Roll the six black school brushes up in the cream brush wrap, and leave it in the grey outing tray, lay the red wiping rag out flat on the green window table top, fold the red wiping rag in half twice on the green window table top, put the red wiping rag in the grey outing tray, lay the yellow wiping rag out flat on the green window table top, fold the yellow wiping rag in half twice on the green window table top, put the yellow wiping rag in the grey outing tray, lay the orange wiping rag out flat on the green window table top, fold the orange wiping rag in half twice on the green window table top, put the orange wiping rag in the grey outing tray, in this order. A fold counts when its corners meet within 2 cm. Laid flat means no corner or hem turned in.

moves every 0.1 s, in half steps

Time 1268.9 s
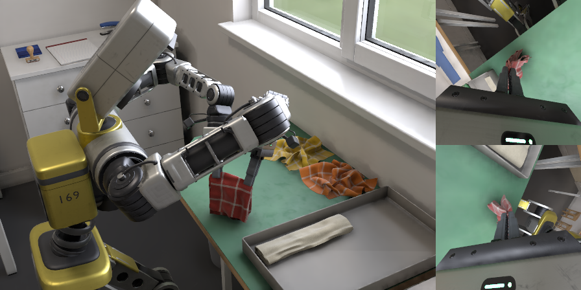C530 R509692531466585459466449421003e517621485 L489691540493585448534551579004e448645625

R517520537500500500500 L515522537
R518524540 L516524541500500500500e482512515
R520528541 L517528542e485512512
R520532541 L519530543e489514509
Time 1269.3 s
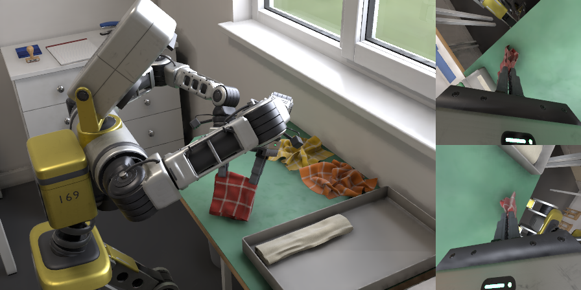C530 R513697540466585459466448421003e516627494 L492697548493585447534552578004e444648627

R518536540 L517536542e488520511
R519538538 L516540541e489520507
R517538536 L515540537
R514540532 L514540532
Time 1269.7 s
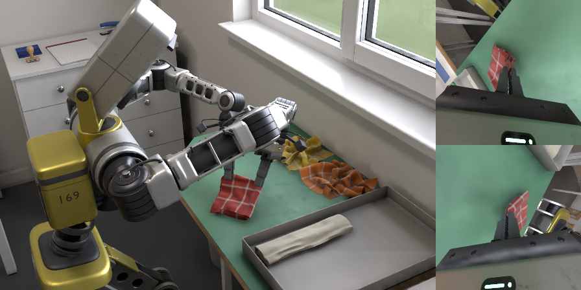C530 R516705548466585459466448421003e514636504 L496705557493585447534552578004e442653629

R513540530 L513538530
R512536525 L512536527
R512530521 L509530524
R509526518 L506524519
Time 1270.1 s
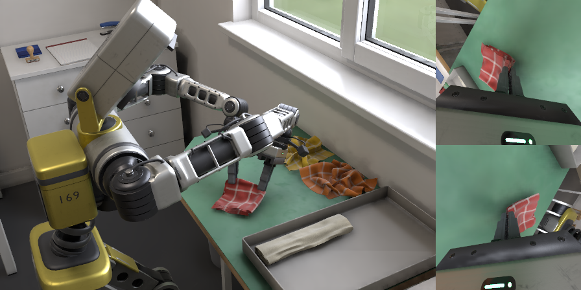C530 R518712553466585459466449421003e511644511 L498712562493585447534552578004e442657629

R506520515500500500500 L506520515
R506514513 L504516512
R506510508 L503510510
R504506506 L504506508501500498500
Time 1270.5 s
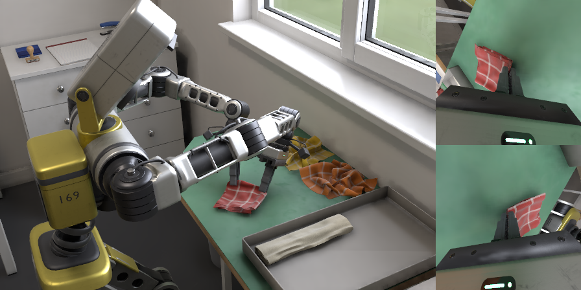C530 R519715556465585459466448421003e508649515 L499715564493585447534552579004e441658629

R503504503
hold
R500500500
hold
R500498500500500500515 L498500499499500502514
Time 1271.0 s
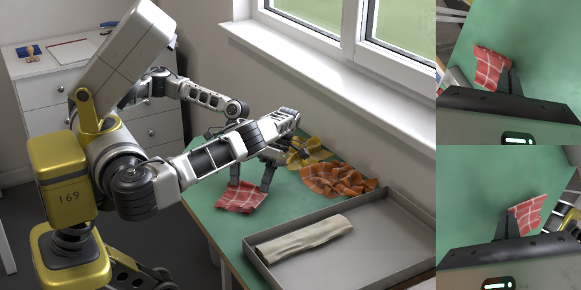C530 R520716556466585459466448421003e507650516 L499715565494585447535551579004e441659629

R499496496 L497498497
R496494492500500500522 L497494490500500500516
R493494489 L496490488
R494494487500500500511 L496492488500500500511
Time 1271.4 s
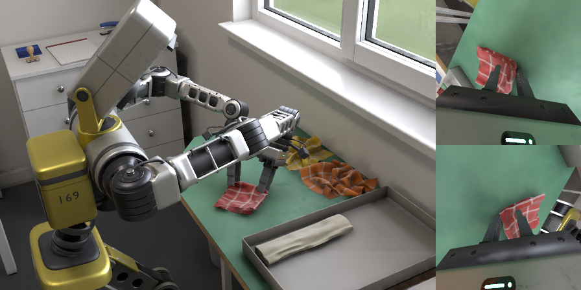C530 R519715555466585459466449421033e509648514 L499714563493585447534551579033e441658629

R494492487 L496492488
R495496490 L496494488
R498496495
R500496500502500501500 L500496500
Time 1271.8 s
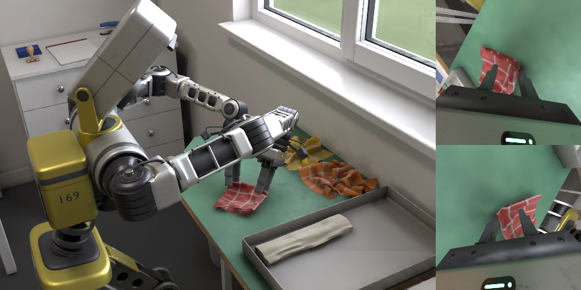C530 R518713552466585459466449421044e511645511 L498713561493585447534551579044e441658629

R504496508504500499500 L504496508503500497500
R506492513510500497500 L506492515508500494500
R507490517510500495500 L507490517512500496500
R507490517510500495500 L507490517512500496500e499476502
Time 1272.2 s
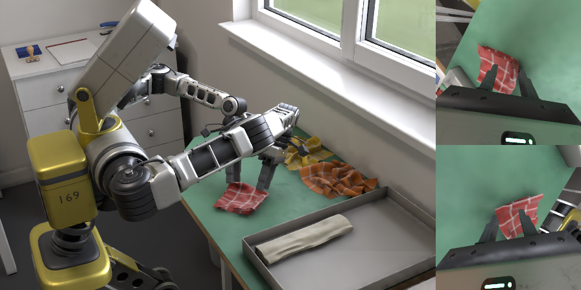C530 R519712555467587464465453419044e511643510 L499711564496588452536546581044e441656629

R509492518512500496500 L509492516510500495500
R509490518513500494500 L509492518510500495500
R507490517513500494500 L507492517512500496500
R507490517510500495500 L507490517512500496500
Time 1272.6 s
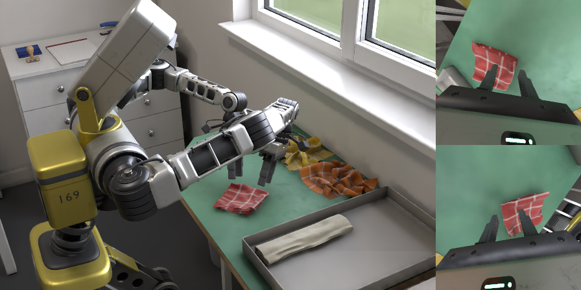C530 R521710559471591472464462415044e512640509 L500710567499591459537538585044e441652629

R507492517510500495500 L507490515512500496500
R507490515512500496500 L507490515511500493497
R506486506512500496500 L500486513511500493500
R501482496513500494500 L492482510513500494496
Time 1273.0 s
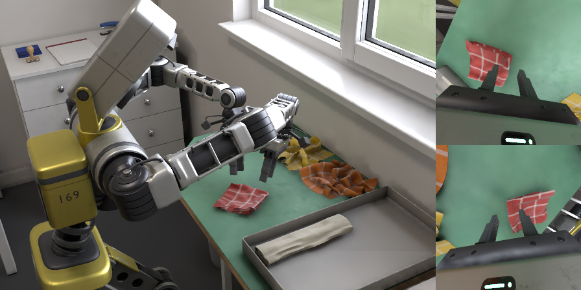C530 R522708561474594479463471412044e513638507 L501707570503594467538530587041e441648630

R498478487513500494500 L483478507513500492500
R496476480513500494500e512456451 L476476509511500491500
R493478472513500494500 L469480511511498493500
R490482467513500494500 L465482511511498493495
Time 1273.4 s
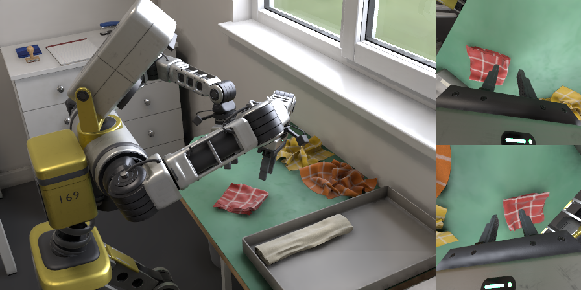C530 R521703557479597489461481410044e516629497 L497703572508597475539519590039e437644632

R488486462513500494500 L460486512513500492500e468476514
R488490462513500494500 L458490511513500492500
R487494464512500496500 L461492510511500493500
R488496466512500496500 L463494509511500493496
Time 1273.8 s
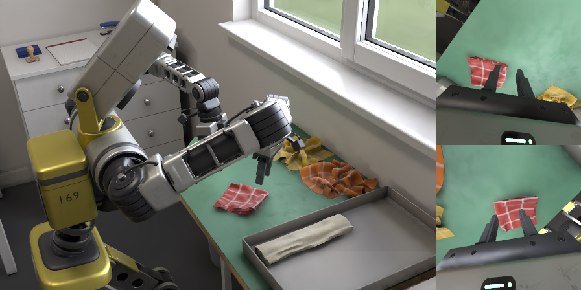C530 R519701549483599498461492408044e518623483 L488700574514598484540509591034e430640635

R491496471513500494500 L470498509513500494500
R493498478511500493500 L477498507511500493500
R496500488 L486500504506500496500
L496500501503500499500
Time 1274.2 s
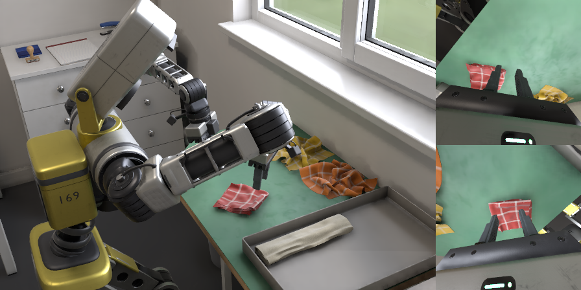C530 R517700545487599505461500408044e518620475 L483700576519598491540500592030e427639636

R500500500500500500500
hold
R497500501500500500503 L498500499
R492502504499500497500 L494498506
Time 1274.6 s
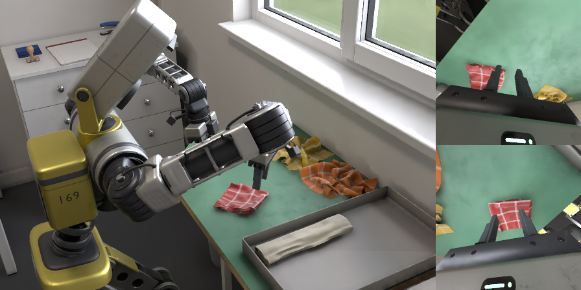C530 R517700545487599506461500408047e518620475 L483700576519598492540500592030e427639636

R482506509499500496500 L486494516500502500500
R475512512498500495500 L480490523498502499500
R470514515498502495505 L475488525498504499500
R466518518498502495500 L471486528498504499500
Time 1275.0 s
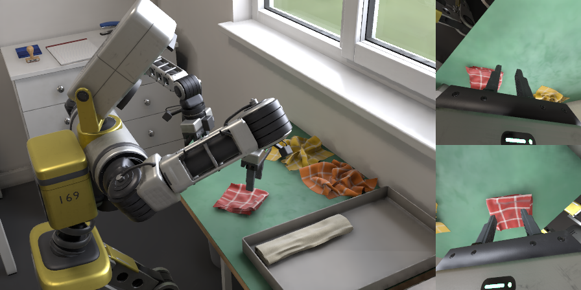C530 R512702547491599504460500408052e517619479 L479698580519598491542501591030e420639638

R464520519498500495503 L470484532
R463522517498500495500 L467484535498502499500
R465526516498500493500 L464484536499504497500
R471528516498500493500 L466484539499504497500
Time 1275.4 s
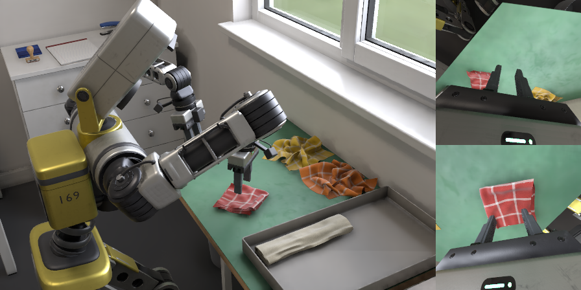C530 R504707551495600502460500408055e514618487 L472694587520597489544501590030e406641641

R477528513498500495505 L466484539498504499500
R485526507498500495500 L466484537498504499500
R490524503498500495500 L468484533498504499500
R496524501 L471486530498504499500
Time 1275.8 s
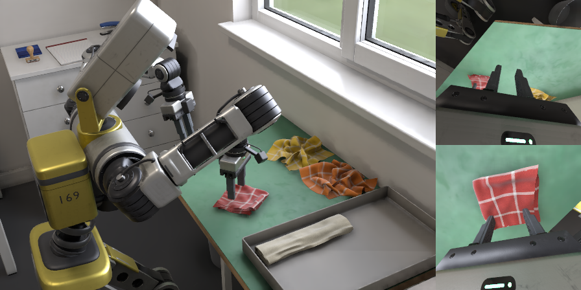C530 R501713553499600501460500408060e513619493 L465691595521597487546502589030e392644641

R500524500 L476488528
R502520501 L480490523500502500500
R500516500 L483492518
R500510500 L490496511
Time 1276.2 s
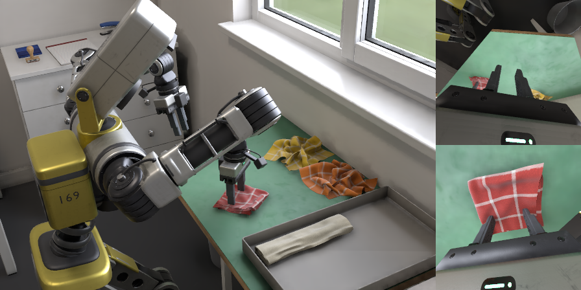C530 R501717553500600500460500408060e513621495 L460688600521597486548502588030e384646640

hold
R500502500500498500500 L500500500
R498502499500496500500
R495502496500492500500
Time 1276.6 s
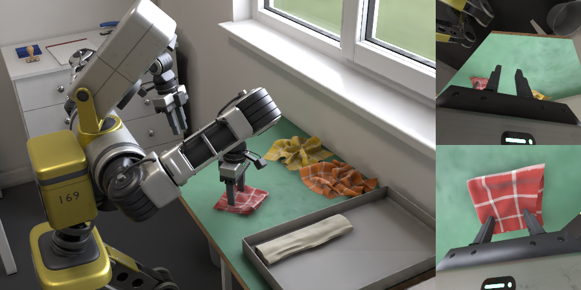C530 R500717553500600500461500408060e513621495 L459688600521597486548502588030e384646639

R493502496500490500500
R491502495500486500500
R487502494500482500500
R486502493500480500500
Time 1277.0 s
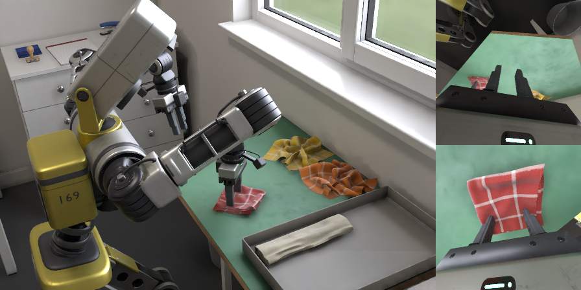C530 R499717552500600500470500405060e513621495 L459688600521597486548502588030e384646640

R486502491500478500500
R484502490500476500500
R482502490500474500500e496492499
R480502489500474500500
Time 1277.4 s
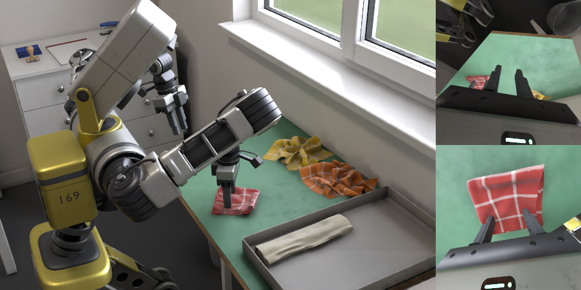C530 R495717550500600500487500401060e513620494 L459688600521597486548502588030e384646640

R479502488500474500500
R477502488502472501500
R479502488502472501500
R479502488500474500500
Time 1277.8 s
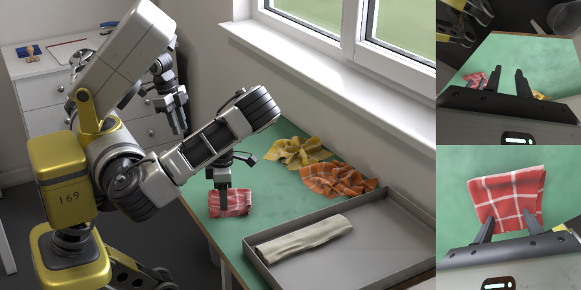C530 R491717548500600501507501400060e513619494 L459688600521597486548502588030e384646640

R477502488500474500500
R477502488500476500500
R477502488500478500500
R477502488499480502500
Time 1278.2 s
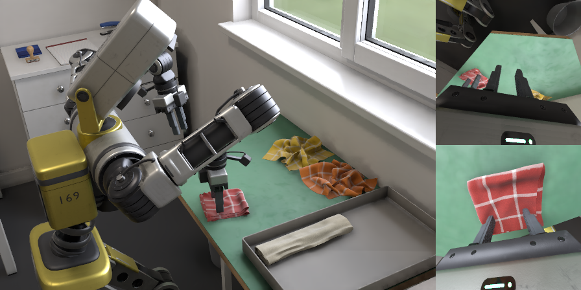C530 R487717545501600500524500403060e512619494 L459688600521597486548502588030e384646640

R477502488499480502500
R479502488500484500500
R479502488500488500500
R479502488500492500500
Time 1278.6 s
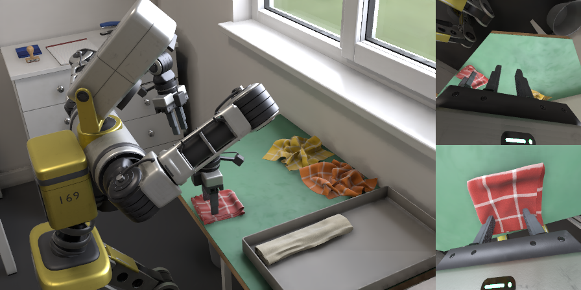C530 R482717543500600500535500406060e512618495 L459688600521597486548502588030e384646640

R480502489
R482502490
R482502490
R484502492
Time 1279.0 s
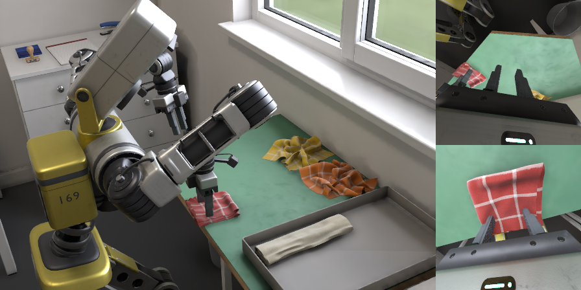C530 R478717541501600500536500407060e511617495 L459688600521597486548502588030e384646640

R486502493
R489502494
R491502495
hold
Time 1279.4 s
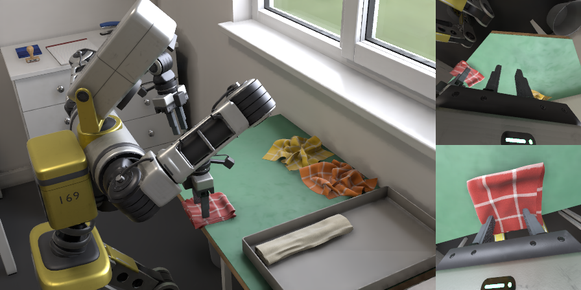C530 R476717540501600500536500407060e510616496 L459688600521597486548502588030e384646640

R496502499
hold
R498500499
R498494499
R498488499501498503497
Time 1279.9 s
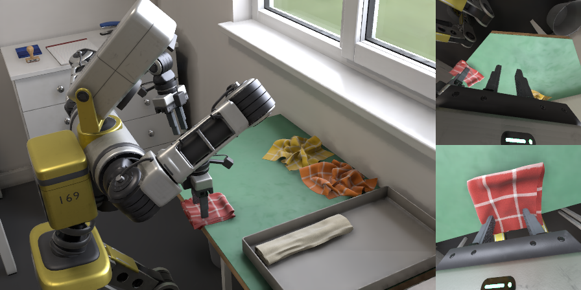C530 R476717539500600500536500407060e510616496 L459688600521597486548502588030e384646640

R503480497
R506474496500500500497
R508468494
R508462494
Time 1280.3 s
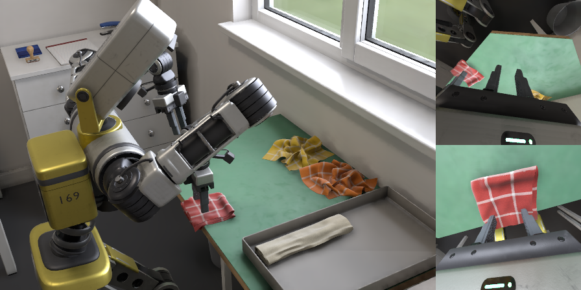C530 R476712539500600500537500407054e510614491 L459688600521597486548502588030e384646640

R511458493
R509460492500500500496
R509466492
R506474494
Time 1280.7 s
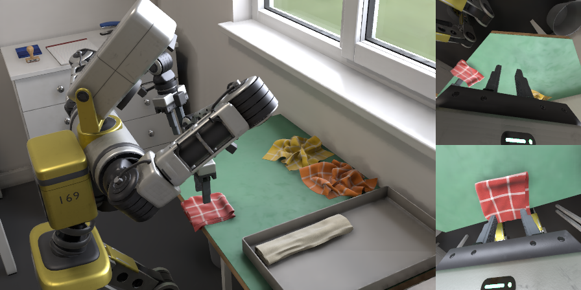C530 R479703537500600501537501407050e510610485 L459688600521597486548502588030e384646640

R503484497
hold
hold
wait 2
B498500500
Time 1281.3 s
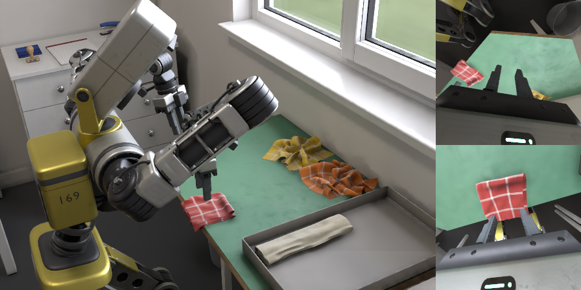C530 R479701537500600500537500407050e510609483 L459688600521597486548502588030e384646640

B491500500
B478500500
B463500501
B451500501
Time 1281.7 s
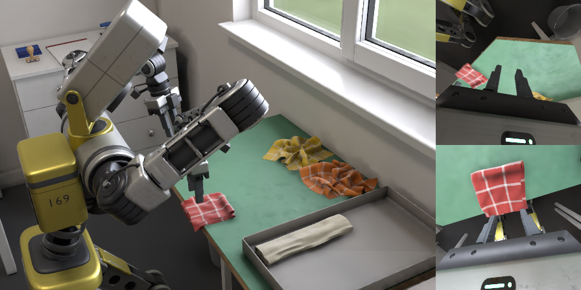C530 R472702533500600500537500407050e503610479 L452688597521597486548502588030e376646636

B443500501
B441500500
B444500500
B452500501
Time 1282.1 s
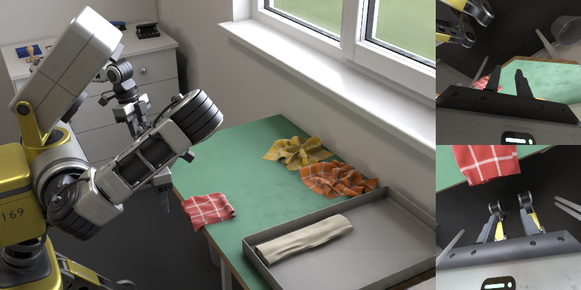C530 R449701522500600500537500407050e481610468 L430688586521597486548502588030e354646625

B464500501
B478500500
hold
hold
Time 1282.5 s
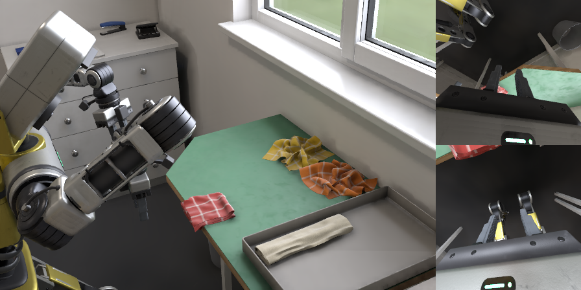C530 R440701517500600501537500407050e471609464 L420688581521597486548502588030e344646620

hold
hold
hold
hold
